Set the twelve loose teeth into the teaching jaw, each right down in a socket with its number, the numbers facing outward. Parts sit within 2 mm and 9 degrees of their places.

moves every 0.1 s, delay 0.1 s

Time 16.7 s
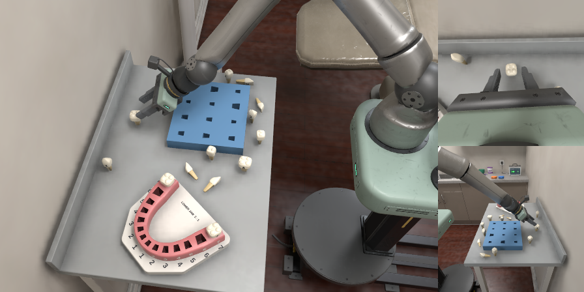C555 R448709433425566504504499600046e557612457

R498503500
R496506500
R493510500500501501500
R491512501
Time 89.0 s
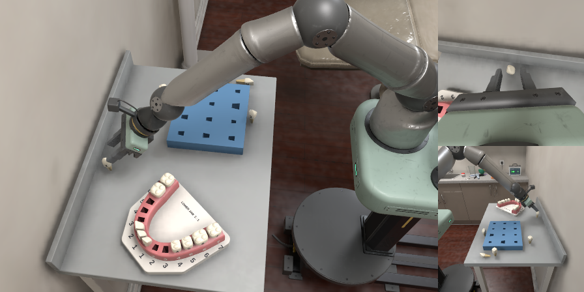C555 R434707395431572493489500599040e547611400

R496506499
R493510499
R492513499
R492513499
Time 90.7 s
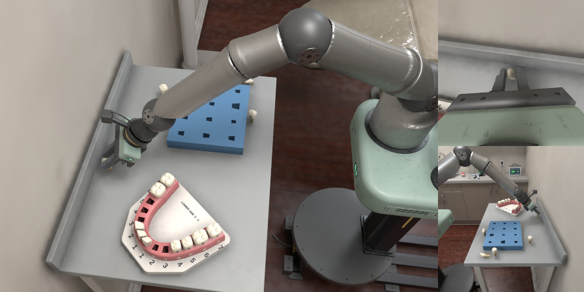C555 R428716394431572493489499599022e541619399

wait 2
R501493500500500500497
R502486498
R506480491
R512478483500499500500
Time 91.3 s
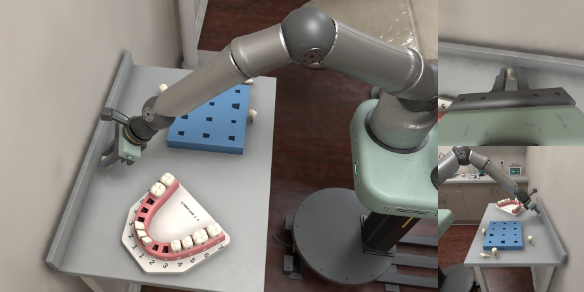C555 R429712393431572493489499599022e544616395

R519481474499498500500
R524485467499498500500
R527488461500498500500
R529489459500498500500
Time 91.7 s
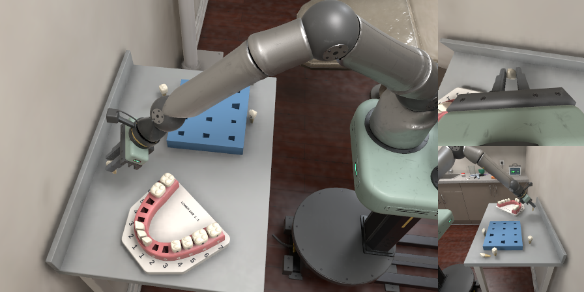C555 R438704380431572491486500599022e553607388

R529490460500498500500
R529490460500498500500
R529490459499498500500
R528490459499498500500
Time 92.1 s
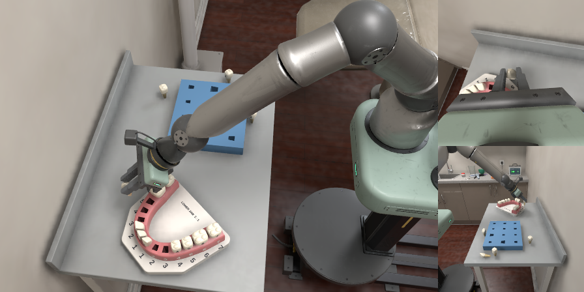C555 R453698360431572488483500599022e564601378

R528490460500498500500
R529490459500498500500
R527493463
R524498467500499500500
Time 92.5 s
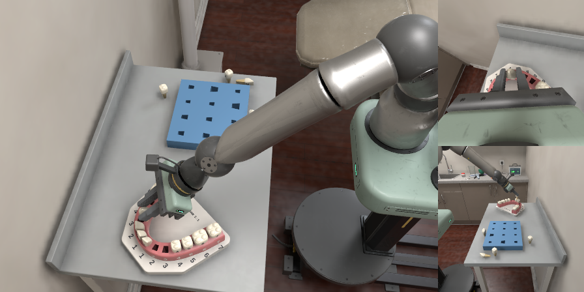C555 R465694342432571486480501598022e579600363

R518504474500498500500
R512511484
R505515492
R502514496
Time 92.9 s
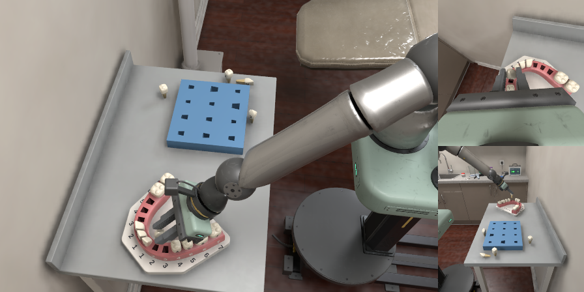C555 R471698334432571485479501598022e582602359

R500509500
R500505501
R500502500
hold
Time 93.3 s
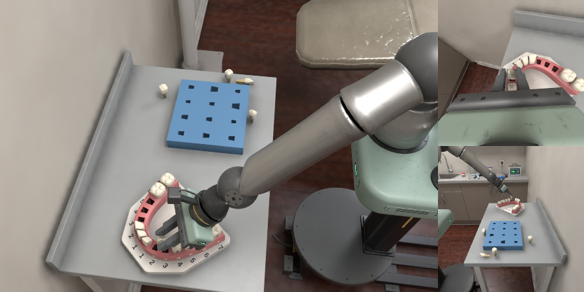C555 R471701334432571485479501598022e579602361

hold
R500503500
R500507500499500501500
R500511500
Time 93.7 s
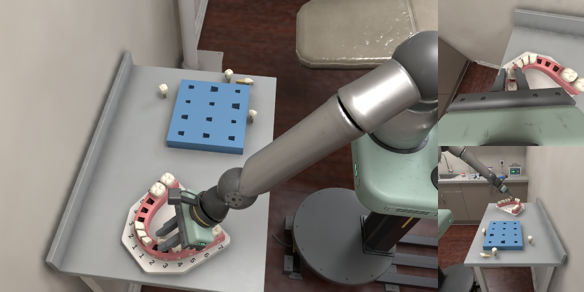C555 R471703333431571484479501598022e576601364

R499513501e486502510
R501515499e488505506
R500514500e488505506
R500510501e491504505
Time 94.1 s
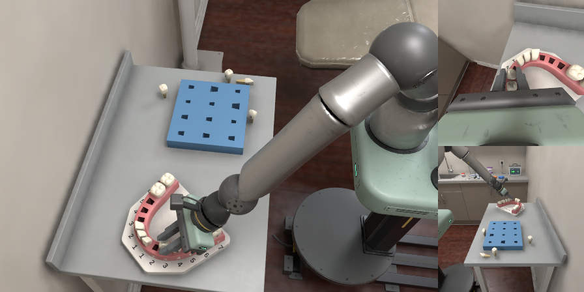C555 R471709334431571484479501598022e570603368

R500507500e494502503
R500503500e497501501
hold
hold
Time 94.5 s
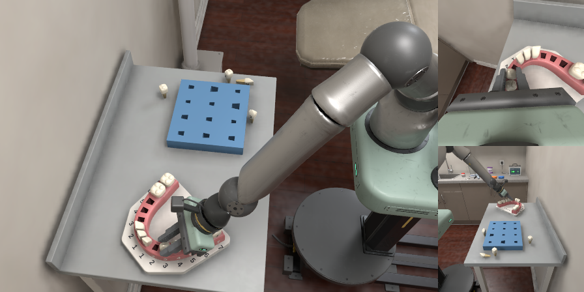C555 R471710334431571484479501598022e569603368

R500502500500500500507
hold
hold
R500499500
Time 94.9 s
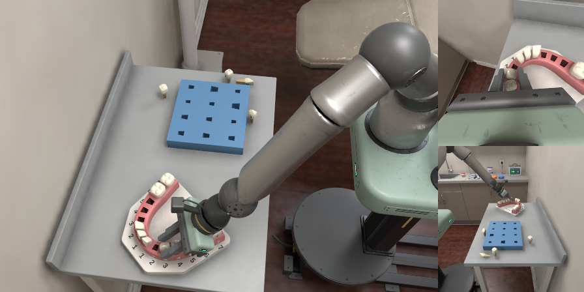C555 R471711334431570484479501598029e569604369

hold
hold
R503493501
R506486503
R511483511501500499500
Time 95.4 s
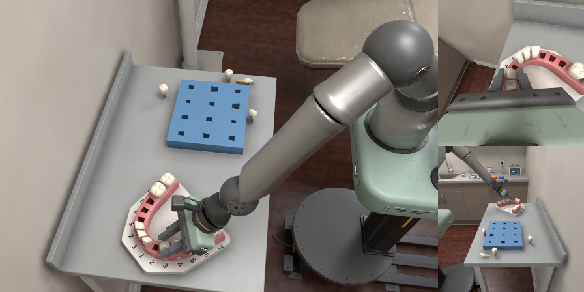C555 R473707335431571484479501598029e571601369

R515484520501501497507
R518490532500501495500
R519498542500501494500
R519503548501502493500
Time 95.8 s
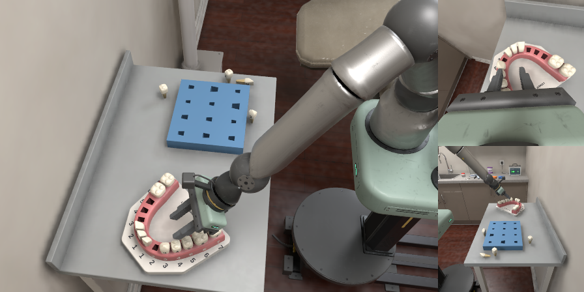C555 R480703348435575485480502598036e576593378

R521504548501502493500
R521505549501502494500
R520505551501502494500
R520505549501502494500
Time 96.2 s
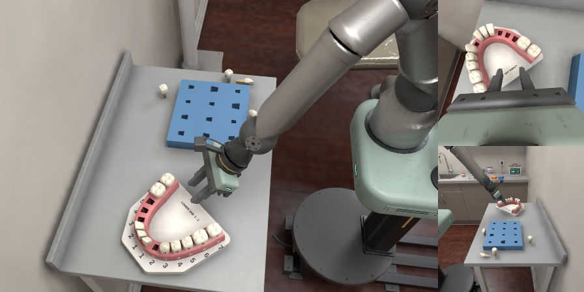C555 R490705370442581488483502599036e577586394

R520505550501502495500
R520505551501502496500
R520505550501502497500
R520505549501502497500
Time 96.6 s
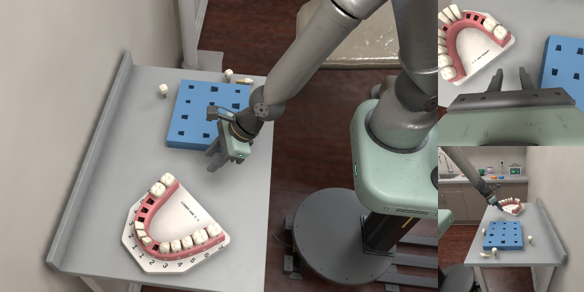C555 R500707395447585492487502599036e579583411

R520505550
R519504549501502499500
R519504549e512498535
R518504547500502501500e514500537
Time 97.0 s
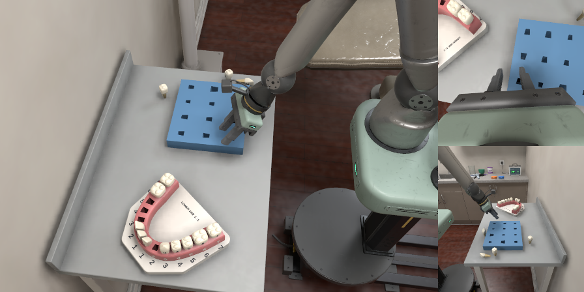C555 R508709413448585493489501599036e584581428

R518504547500502502500
R519504547500502502500
R519504548500502503500
R519504550500502504500
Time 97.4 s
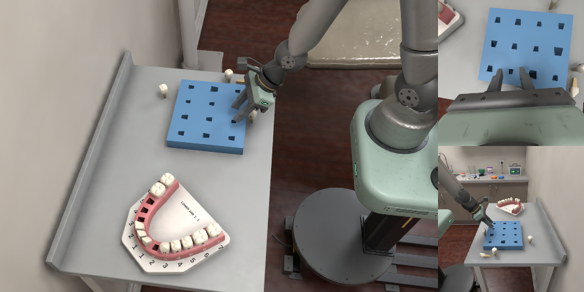C555 R516710434445583495491501600036e593583446

R519504550500502504500
R520504550500503504500
R520504550500503505500
R519505548500502506500
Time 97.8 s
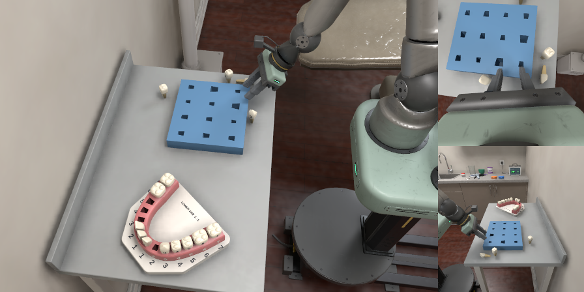C555 R525712456439579497495500600036e608588465

R517505545500502505500
R512505536500502504500
R507506524500501503500e519515519
R503507514500501502500e507510512
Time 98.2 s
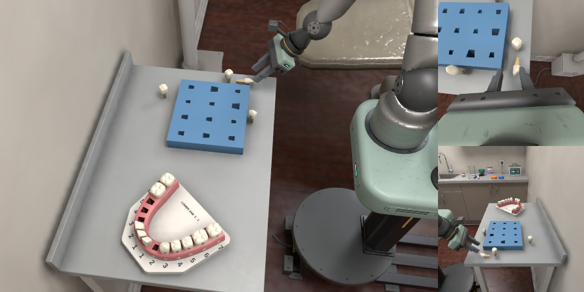C555 R530714472434575498497500600036e622597477

R499506506e499505506
R498503501500500500500e496502502
hold
hold
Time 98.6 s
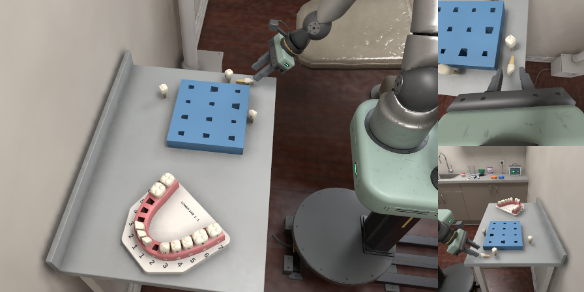C555 R530716473433574498497500600036e621598479

R500501500
R498503500
R496506500
R494510500500499501500
R492513500
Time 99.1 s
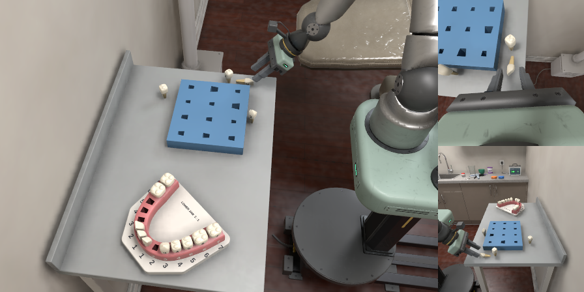C555 R529718473433574498497500600036e618600482

R492514500
R493512499
R495508500
R497505500
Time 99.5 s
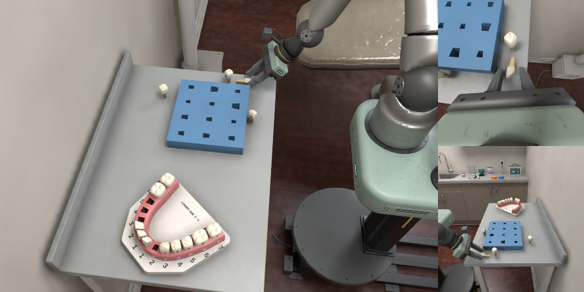C555 R525724473433574497496500600036e613604485

hold
R499501500
R500500500500500500478
hold
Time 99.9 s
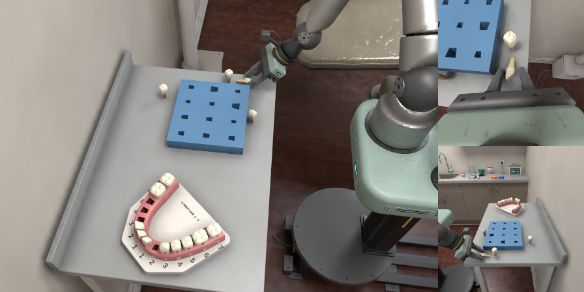C555 R525724473433574497496500600028e612605485

hold
hold
hold
hold
R500493500500500500506
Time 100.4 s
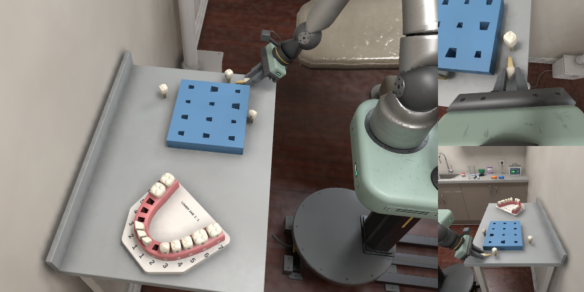C555 R525724473433574497496500600019e612605485

R500484500
R499476499500498499500
R498471498501496498500
R496474495505492495500
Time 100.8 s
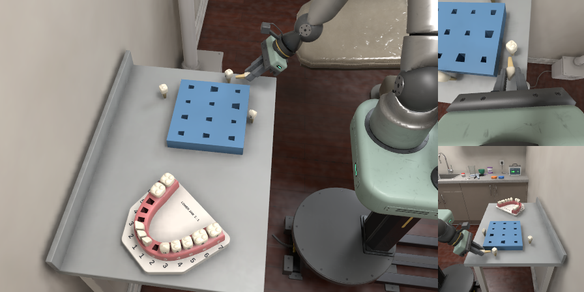C555 R525714473434575496493499600019e618598479

R492481491508486491500
R487489487511480486500
R486495484513477483500
R485497482514477481500e461489472
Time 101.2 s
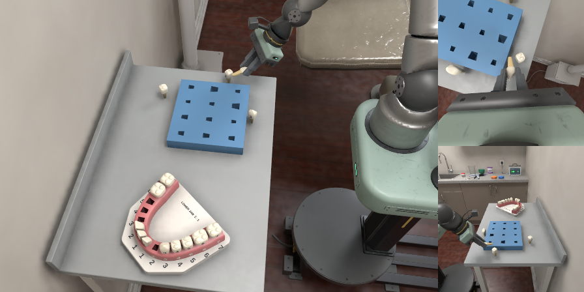C555 R520709467452587493464488593019e608590467

R485497483514477481500
R485497484515478481500
R485497484516479482500
R485497484516481482500
